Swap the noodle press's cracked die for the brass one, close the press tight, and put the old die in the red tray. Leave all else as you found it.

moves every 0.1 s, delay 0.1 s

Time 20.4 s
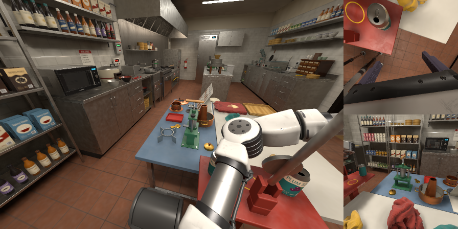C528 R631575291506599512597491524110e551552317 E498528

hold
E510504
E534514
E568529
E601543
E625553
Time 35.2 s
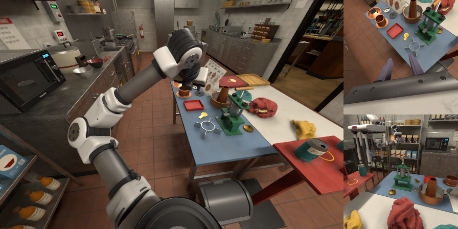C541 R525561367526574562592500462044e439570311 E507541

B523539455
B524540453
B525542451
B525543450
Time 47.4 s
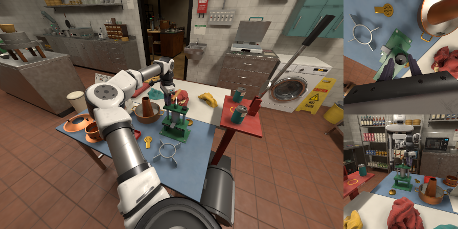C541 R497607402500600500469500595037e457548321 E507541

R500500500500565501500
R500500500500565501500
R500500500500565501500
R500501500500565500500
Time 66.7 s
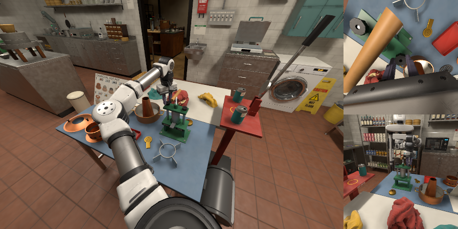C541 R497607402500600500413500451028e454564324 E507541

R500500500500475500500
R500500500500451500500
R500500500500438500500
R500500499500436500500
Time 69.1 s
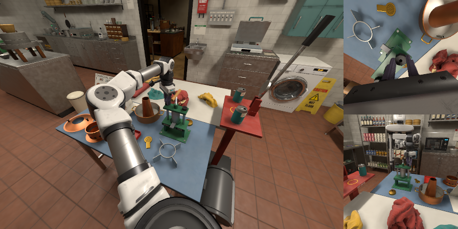C541 R497607402500600500444500583028e457548321 E507541

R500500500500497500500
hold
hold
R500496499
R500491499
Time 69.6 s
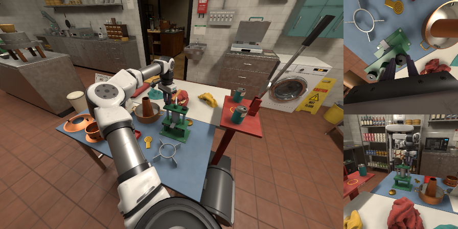C541 R497606402500600500432500574028e458547321 E507541

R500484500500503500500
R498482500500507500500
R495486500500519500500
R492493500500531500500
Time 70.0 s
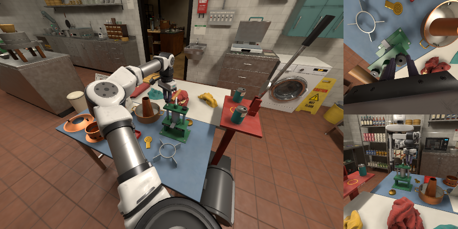C541 R497601402500600500435500576029e458546320 E507541

R490501500500542500500
R488507500500548500500
R488509500500550500500
R487509500500551501500
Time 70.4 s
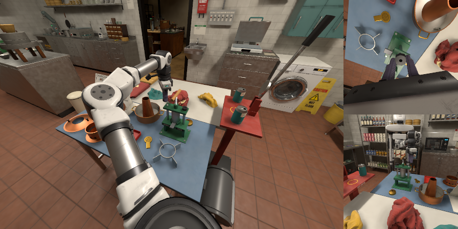C541 R493600402500600500483500598028e456548320 E507541

R488509500501551501500
R488509500500552500500
R487509500500552500500
R487509500500552500500
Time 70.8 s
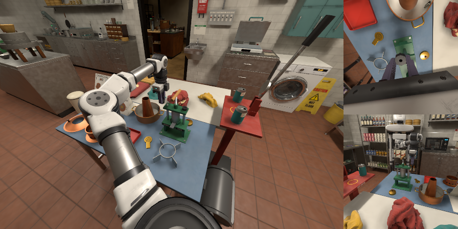C541 R488604402500600500551500586028e452553319 E507541

R487509500500552500500
R488509500500551500500
R487509500500551501500
R487509499500552501500
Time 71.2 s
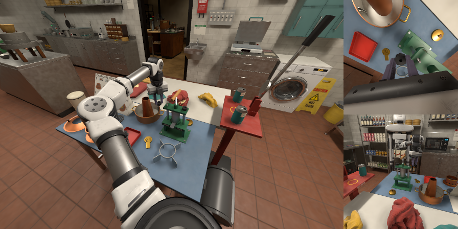C541 R483608402500600500595500531028e449557319 E507541

R487508500500553500500
R488509500500553500500
R488509500500552500500
R488509500500551500500
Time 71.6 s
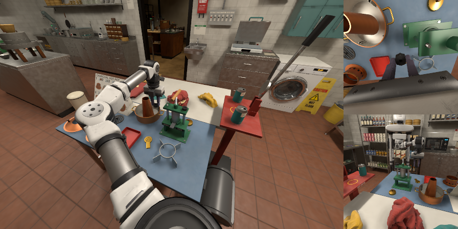C541 R478611402500600500592500461028e447561318 E507541

R488514500500551500500
R489522500500552500500
R492534499500552500500
R493543499500552501500
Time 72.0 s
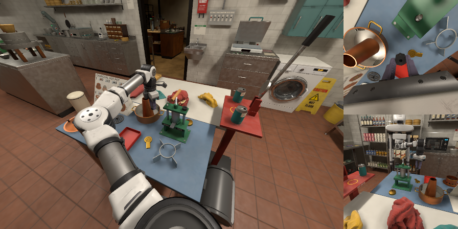C541 R473617402500600500544500410028e444566317 E507541

R494549499500551501500
R495550500500551500500
R495551500500551500500
R495551500500551500500
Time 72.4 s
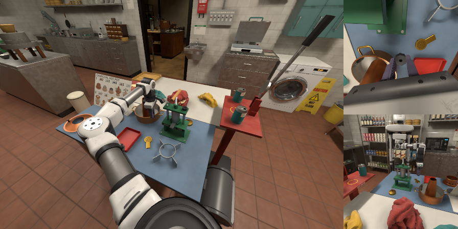C541 R471635402500600500474499403028e442576316 E507541

R495549499500545500500
R496544499501537500500
R497534500501524500500
R498525500500513500500
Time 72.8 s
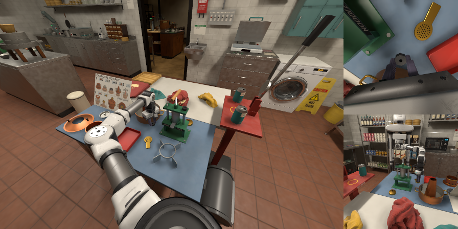C541 R469655402500600500423500437028e442586316 E507541

R500516500
R500510500
R500504500
hold
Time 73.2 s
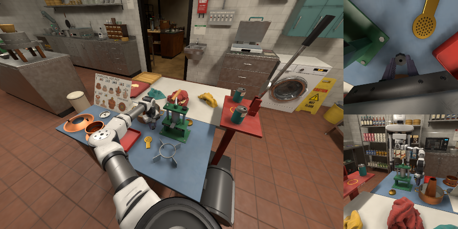C541 R468663402500600500416500446028e442590316 E507541

hold
R500500500
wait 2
R500501500
R500503500
R500505500
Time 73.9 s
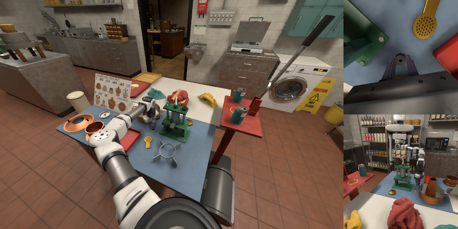C541 R468664402500600500416500446028e442590316 E507541

R500506500
R500505500
R500505500
R500505500
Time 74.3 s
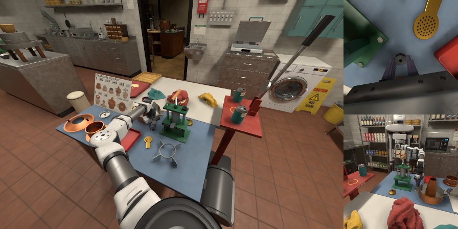C541 R468666402500600500416500446028e443591316 E507541

R500506500
R500506500
R500505500
R500500500
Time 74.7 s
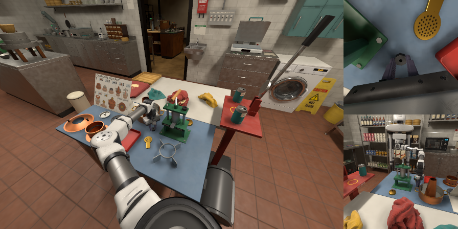C541 R468667402500600500416500446028e443592317 E507541

hold
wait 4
R500500500500500500513
hold
hold
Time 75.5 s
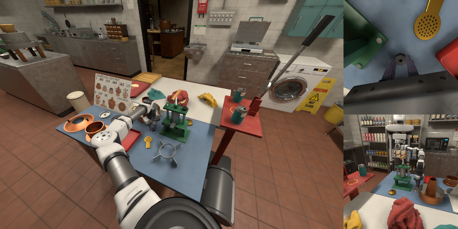C541 R468667402500600500416500446027e443592317 E507541

hold
hold
hold
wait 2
R500494500
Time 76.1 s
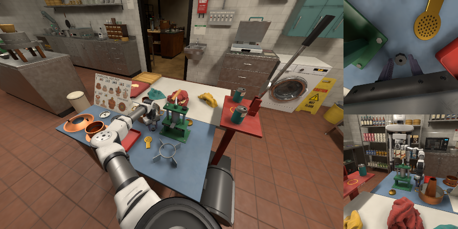C541 R468667402500600500416500446040e443592316 E507541

R500486500
R500473500500501500500
R501463498500502500504
R502452496500503500500
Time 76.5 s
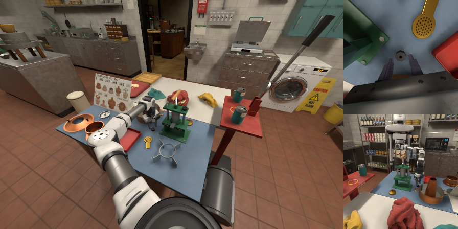C541 R468662402500600500416500446040e442589316 E507541

R502445494500504500500
R502441493500505500500
R503440492500506500500
R504440492500506500500
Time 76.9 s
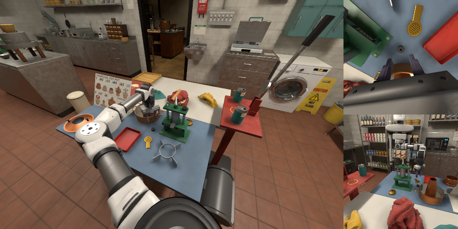C541 R469638399500600500413500451044e439578314 E507541

R504440491500506500500
R503440491499507500500
R503440491499507500500
R504440492500507500500
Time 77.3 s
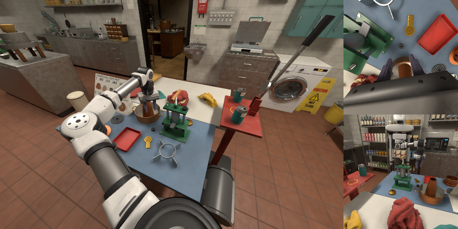C541 R470614396500600500408500460044e439566311 E507541

R504441492500506500500
R504442492500506500500
R507444492500506500500
R519454490500507500500
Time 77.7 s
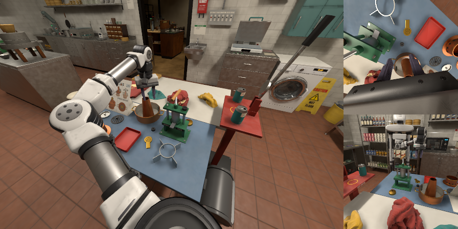C541 R472590393500600500405500468044e441554310 E507541

R531467489499507500500
R545483489499507500500
R554494489500506500500
R559500488500506500500
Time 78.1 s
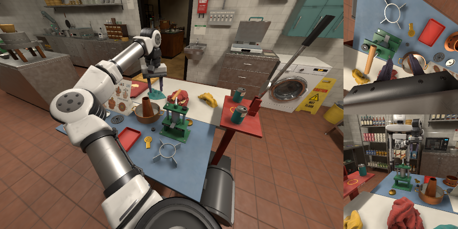C541 R486578388500600500403500477044e446547311 E507541

R560501487500506500500
R558502489500508500500
R555505492500511500500
R545513500500519499500
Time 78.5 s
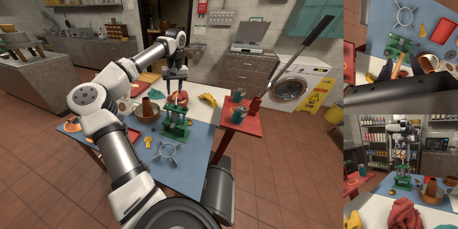C541 R509578383499600501401499487044e452546316 E507541

R534523508500528499500
R521532515500535500500
R513534518500536500500
R507530515500527500500
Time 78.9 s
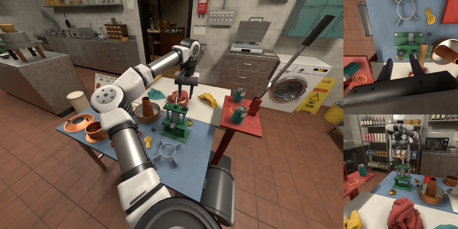C541 R522588386500600500404500527044e459551323 E507541

R504523509500516500500
R501514504501507500500
R500508501
hold
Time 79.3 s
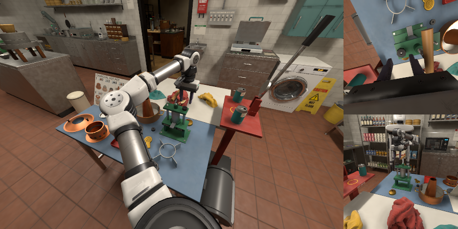C541 R523596390500600501411500546044e461557327 E507541

R500502500500500500500
hold
R500500500
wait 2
R500504500500503500496
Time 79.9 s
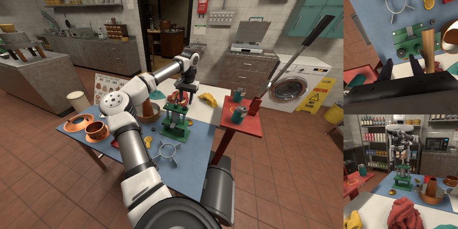C541 R523597390500600501411500546044e461558327 E507541

R499508500500507500494
R499515501500510500500
R499519501500511500500
R500520500500508500500
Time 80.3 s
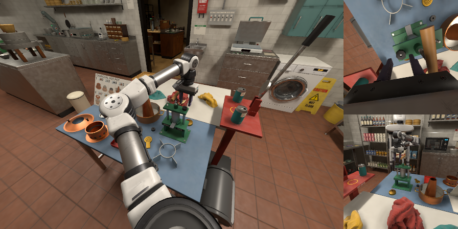C541 R523601390500600501416500555042e460560327 E507541

R500517500
R500510500
R500506500
hold
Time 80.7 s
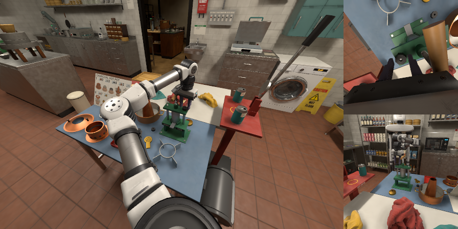C541 R523607390500600501419500559038e459563327 E507541

hold
hold
R500500500500500500479
hold
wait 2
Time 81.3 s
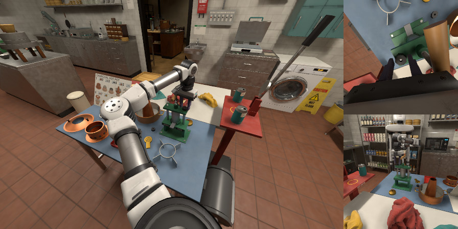C541 R523607390500600501419500559030e459563327 E507541

hold
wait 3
R500500500499476500500
R500500500499451500500
R500500500500436500500
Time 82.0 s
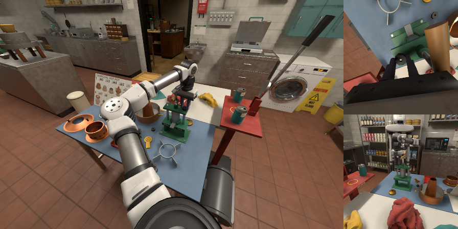C541 R523607390500600500414500551028e459563327 E507541

R500500500501435500500
R499500500500435500500
R499499500500436500500
R499499500500436500500
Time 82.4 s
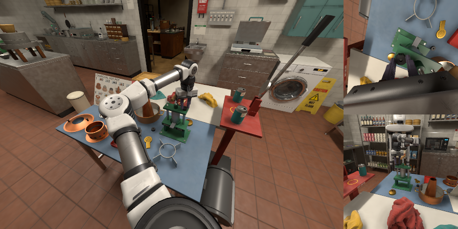C541 R523607390500600501403500476028e459560327 E507541

R499499500500435500500
R499499500500435499500
R499499500500435499500
R499499499500436500500
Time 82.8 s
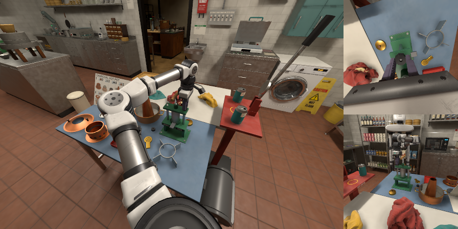C541 R523607390499600500468500405028e460556326 E507541

R499499499500436500500
R499499499500435500500
R499499499500435500500e501491497
R499499499499435500500e501496499
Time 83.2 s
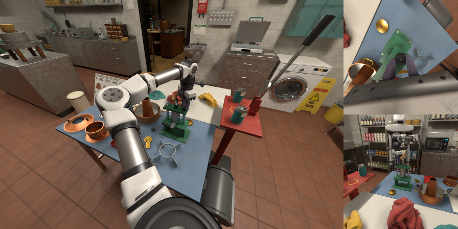C541 R523607390500600500553500415028e461552324 E507541

R499499499499436500500
R499499499499436500500e499504501
R499499499500436500500
R500499499500435500500e500498499
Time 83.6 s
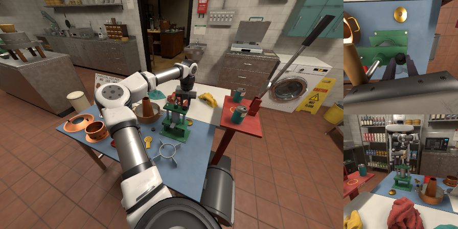C541 R523607390500600500599500488027e461551324 E507541

R500499499500435500500e499501500
R500499499499435499500
R499499499499436499500e500498499
R499499499500436499500e499501500
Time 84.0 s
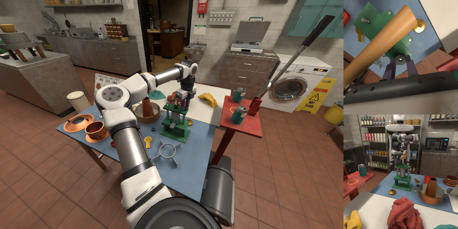C541 R523607390500600500572500570027e461551324 E507541

R499499499500435500500
R500499499500435500500
R500499499500440500510
R500499499500460500500
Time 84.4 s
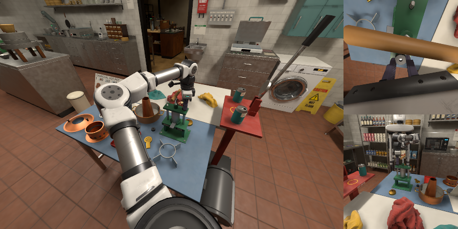C541 R523607390500600500490500600027e461549324 E507541

hold
hold
hold
hold
R500500500500525500500
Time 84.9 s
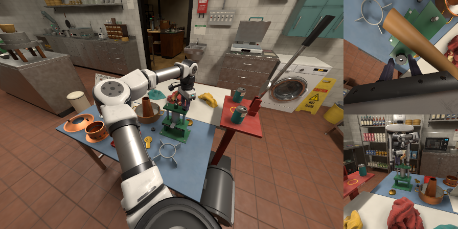C541 R523607390500600500457500590037e462546323 E507541

R500500500500550500500e495516504
R500501501500563500500
R499501500500564500500
R500500500500565500500
